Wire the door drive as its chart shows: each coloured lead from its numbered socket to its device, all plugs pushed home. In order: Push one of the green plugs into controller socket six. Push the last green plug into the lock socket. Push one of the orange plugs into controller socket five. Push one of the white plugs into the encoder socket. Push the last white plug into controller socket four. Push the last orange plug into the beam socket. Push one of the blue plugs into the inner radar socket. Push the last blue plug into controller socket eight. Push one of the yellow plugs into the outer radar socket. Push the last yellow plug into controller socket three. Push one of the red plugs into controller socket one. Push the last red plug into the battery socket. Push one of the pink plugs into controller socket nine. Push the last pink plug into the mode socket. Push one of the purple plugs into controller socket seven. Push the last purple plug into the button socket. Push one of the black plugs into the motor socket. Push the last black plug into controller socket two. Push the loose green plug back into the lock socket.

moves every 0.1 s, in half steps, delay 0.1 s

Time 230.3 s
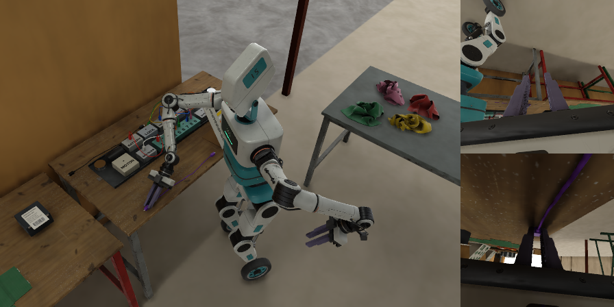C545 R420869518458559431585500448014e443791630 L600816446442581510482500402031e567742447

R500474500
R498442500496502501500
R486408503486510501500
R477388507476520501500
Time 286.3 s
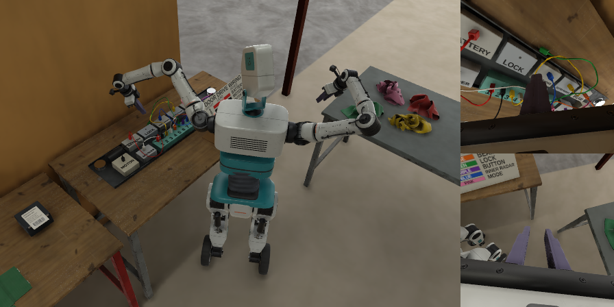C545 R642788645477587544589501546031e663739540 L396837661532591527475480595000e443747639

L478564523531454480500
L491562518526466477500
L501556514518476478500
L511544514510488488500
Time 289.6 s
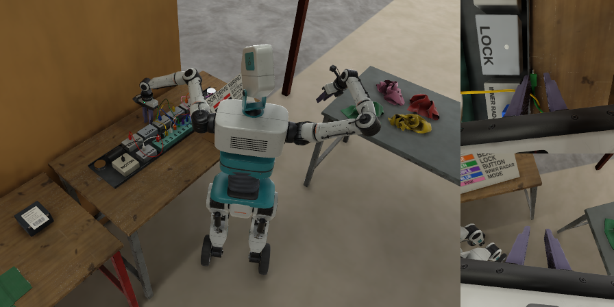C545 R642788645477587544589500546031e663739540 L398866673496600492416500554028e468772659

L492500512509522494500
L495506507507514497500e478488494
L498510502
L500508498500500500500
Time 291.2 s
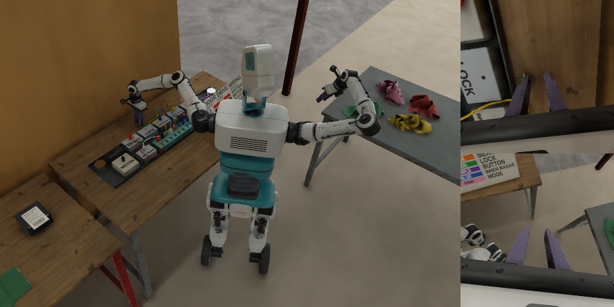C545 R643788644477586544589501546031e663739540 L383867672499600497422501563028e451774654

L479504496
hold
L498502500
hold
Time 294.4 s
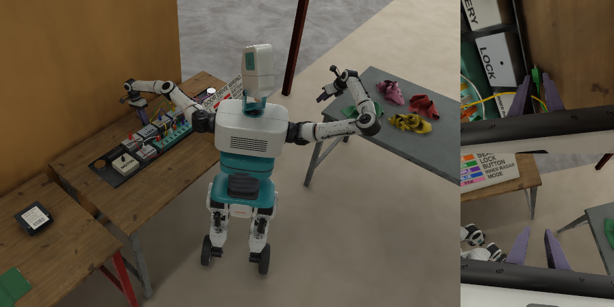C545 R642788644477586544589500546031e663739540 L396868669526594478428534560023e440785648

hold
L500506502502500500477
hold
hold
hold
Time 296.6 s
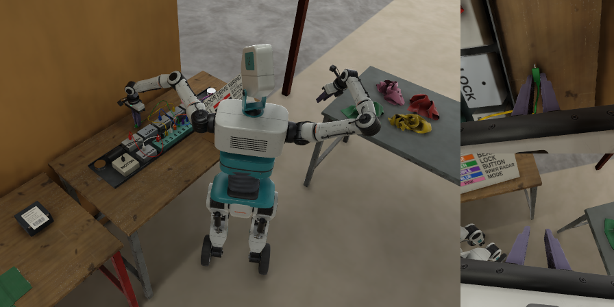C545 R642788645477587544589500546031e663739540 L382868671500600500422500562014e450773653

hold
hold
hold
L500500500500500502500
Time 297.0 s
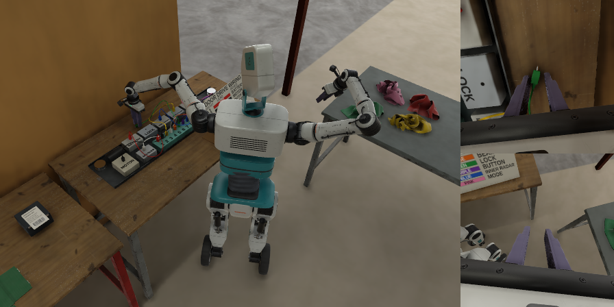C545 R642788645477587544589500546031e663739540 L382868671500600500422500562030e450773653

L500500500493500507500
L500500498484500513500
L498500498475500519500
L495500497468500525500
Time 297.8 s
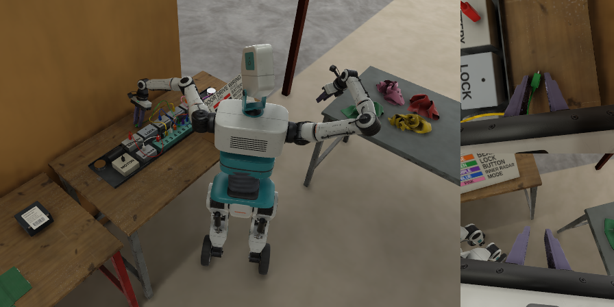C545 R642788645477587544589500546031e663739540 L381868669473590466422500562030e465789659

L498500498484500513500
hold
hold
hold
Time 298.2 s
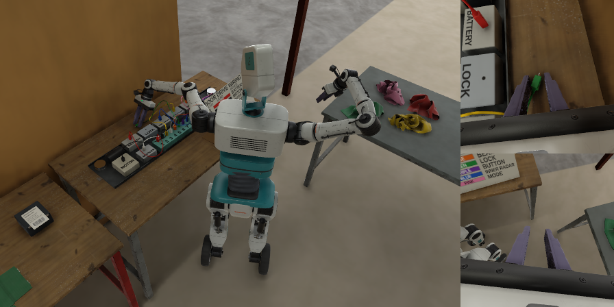C545 R642788645477587544589500546031e663739540 L381868669466584457422500562030e465793658

hold
L502502502500502500500
L504504501500506498500
L504506501
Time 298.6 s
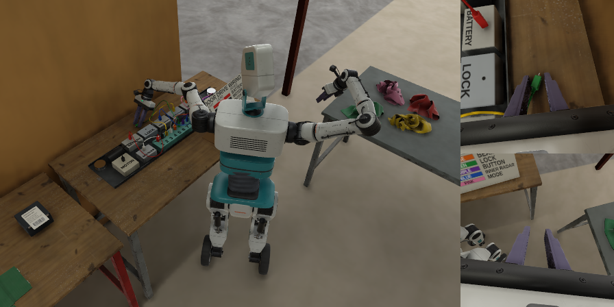C545 R642788645477587544589500546031e663739540 L381868669465584458422500563030e466793659

L502506502500504500500
L502504502
L502502502
L500502500
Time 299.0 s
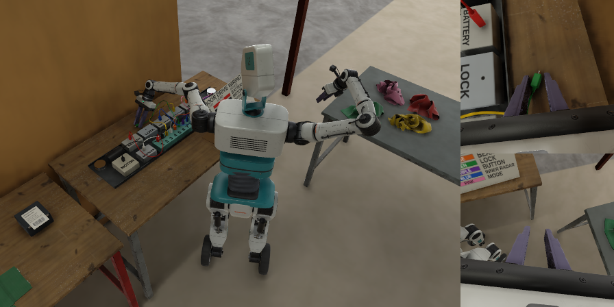C545 R642788645477587544589500546031e663739540 L382869669464584458424500565030e467793659

hold
L500502500500500500470
hold
hold
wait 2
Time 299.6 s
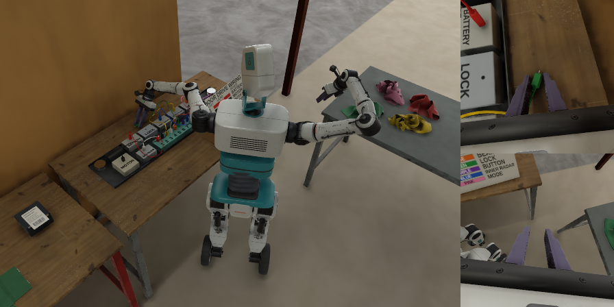C545 R642788645477587544589500546031e663739540 L382869669464584459424500565014e467793659

hold
hold
hold
L500494498505502493500
L499484494511504486500
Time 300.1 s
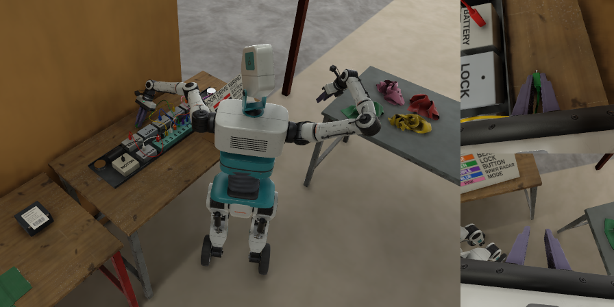C545 R642788645477587544589500546031e663739540 L382869669465584459424500565014e467792659

L498468492520506476500
L502454489526510466500
L509444484534512457500
L517440480543514447500
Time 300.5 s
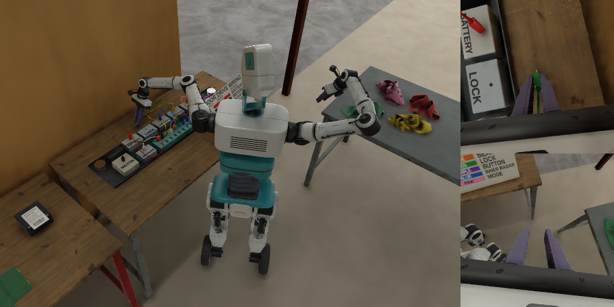C545 R642788645477587544589500546031e663739540 L382861667482595476429504570014e461774658

L524440477546516442500
L532442474547518440500e390418417
L539456468547518440500
L542474463544518443500
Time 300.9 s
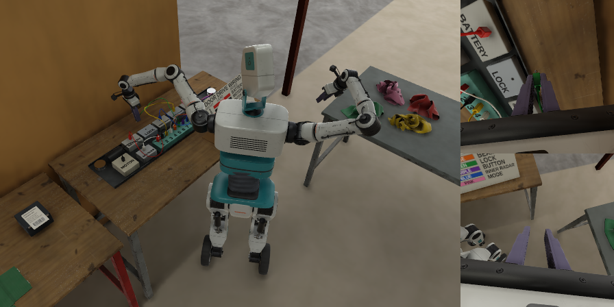C545 R642788645477587544589501546031e663739540 L388849662524596511441506581014e438756641

L540490464539514450500
L535500469533512459500
L526510477525508471500
L519518482515506481500
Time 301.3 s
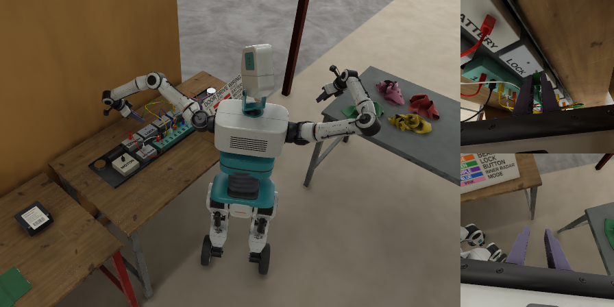C545 R642788645477586544589501546031e663739540 L396847655557576531451501587014e423761627

L512524489506504491500
L505524495
L502514498
hold
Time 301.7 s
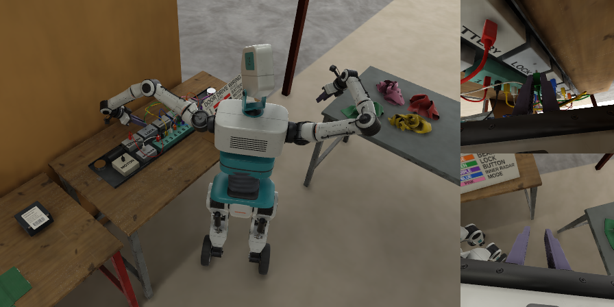C545 R642788645477587544589500546031e663739540 L399852653563571533453500588014e421765625

hold
L500506500
L500512500502500498500
L500516500
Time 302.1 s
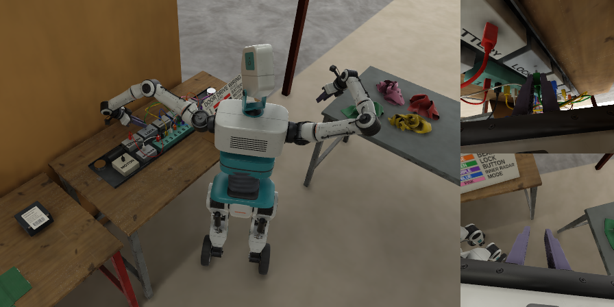C545 R642788645477587544589501546031e663739540 L399853653563570533453500588014e420766624

L500516500
L500516502
L500514500
L500512500
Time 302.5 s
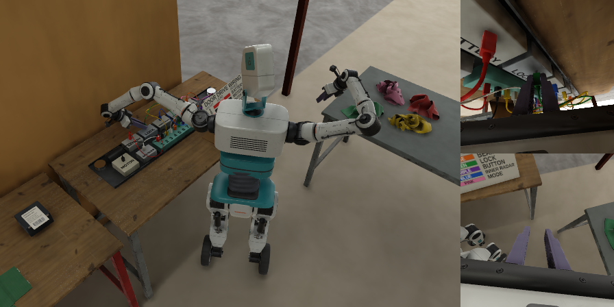C545 R643788644477587544589501546031e663739540 L399856653563570534453500589014e419769624

hold
hold
hold
L500514500
L500522500
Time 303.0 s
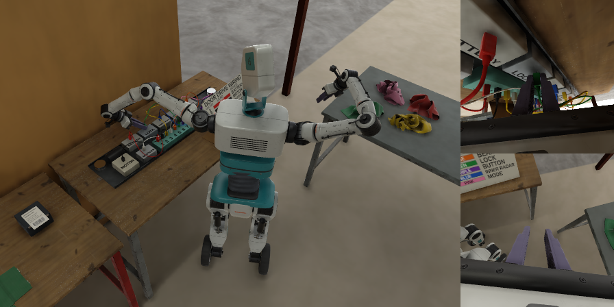C545 R643788644477586544589501546031e663739540 L399856653563570534454499589014e419769623

L500524500
L500518500
L500512500
L500504500
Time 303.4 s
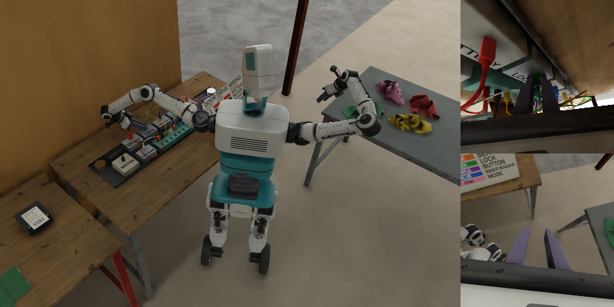C545 R643789644477586544589501546031e663739540 L399857653564569534453499589014e419770623

L500502500
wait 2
L500502500500500500510
L500502500500500500508
hold
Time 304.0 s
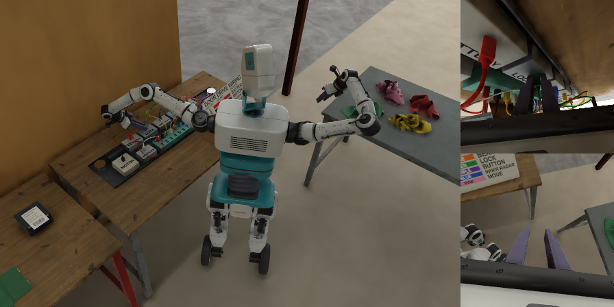C545 R642788645477587544589500546031e663739540 L399857653563570534453500588014e419769624

hold
hold
hold
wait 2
L482480491
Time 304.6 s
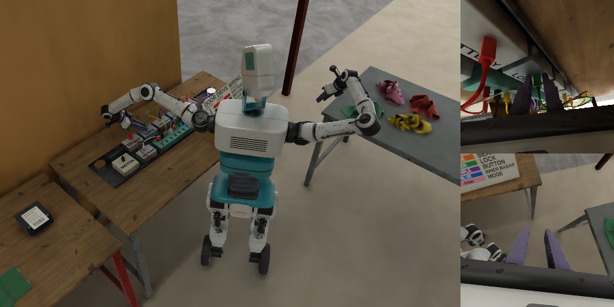C545 R642788645477587544589500546031e663739540 L399858653563570534453500588022e419769624

L466458482500500502509
L457444476499502506500
L455438478501508514500
L467442488502520530500
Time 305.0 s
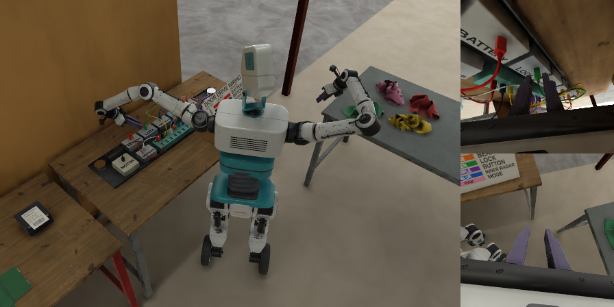C545 R642788645477587544589500546031e663739540 L390846648560574532456497590028e418766621

L481450498505530546500
L490452502507534556500
L490454502507534560500
L491454506510532561500
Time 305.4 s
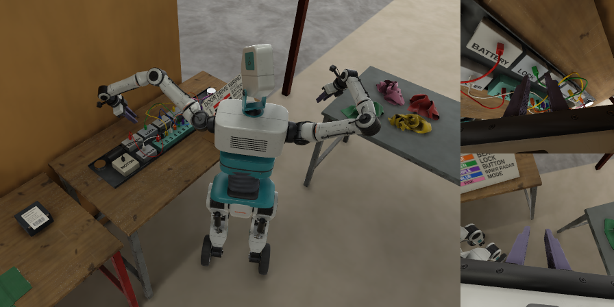C545 R642788645477587544589500546031e663739540 L387836648533591525483479596031e434747632

L492452512512528561500
L500446522519520555500e599418505
L510442533525510546500e591422484
L531446547529486523500
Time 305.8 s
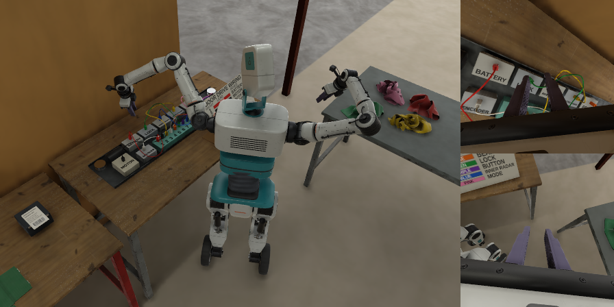C545 R642788645477587544589500546031e663739540 L387824653497593537509464593031e456729634

L551456563533464500500
L565468571530452486500
L573476569522448479500
L575482563514450477500
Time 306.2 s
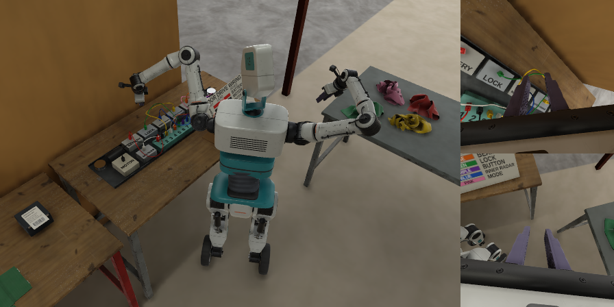C545 R642788645477587544589500546031e663739540 L400816667487584553476445580031e474723634

L577486559506456477500
L576488557499462474500
L578490554496470468500e561512509
L581496550495484454500
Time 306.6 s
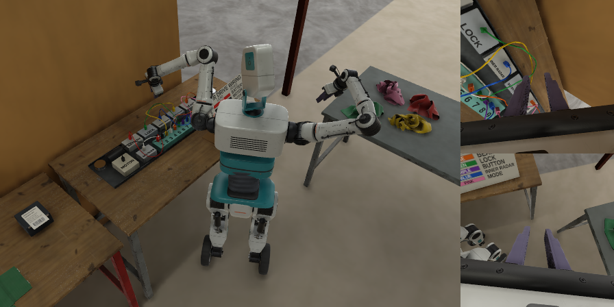C545 R643788645477587544589500546031e663739540 L417813680488586550444453568031e493725637

L577498542495498442500
L560506525498512435500
L539510511504522436500
L520512500508526446500
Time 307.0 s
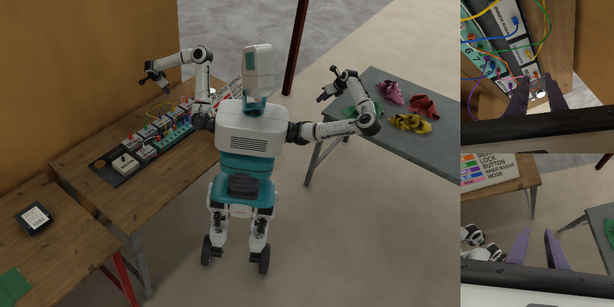C545 R642788645477586544589501546031e663739540 L430814686530583547434483573031e476726638

L511514496508524456500
L505516493506520466500
L501514494506514477500
L499508496504506489500
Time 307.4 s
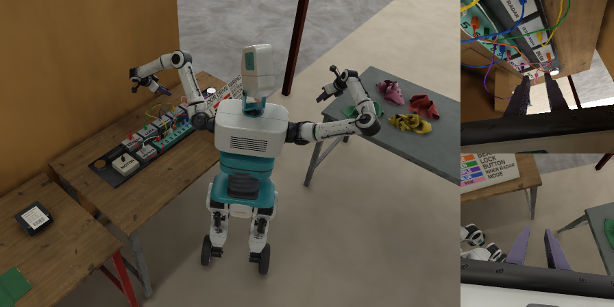C545 R642788645477586544589501546031e663739540 L432817685557569544443496582031e455733637

L500502498502502498500
hold
hold
hold
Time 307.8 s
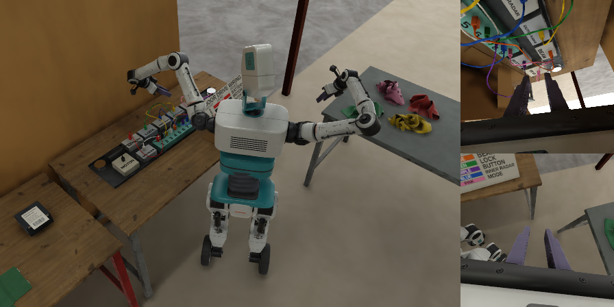C545 R642788645477587544589501546031e663739540 L432817685559568544443496582031e454733637

hold
hold
hold
hold
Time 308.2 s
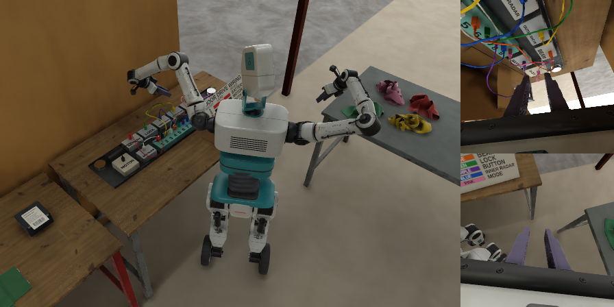C545 R642788645477587544589500546031e663739540 L432817685559568544443496582031e454733637

hold
hold
hold
hold
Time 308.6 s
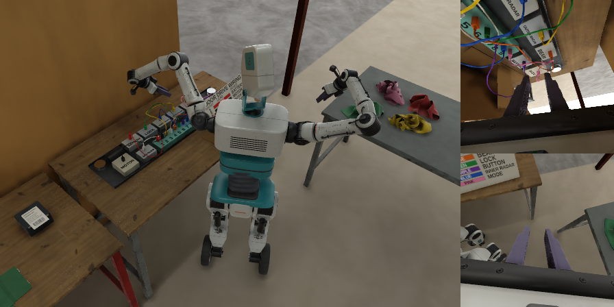C545 R642788645477587544589500546031e663739540 L432817685559568544443496582031e454733637

done
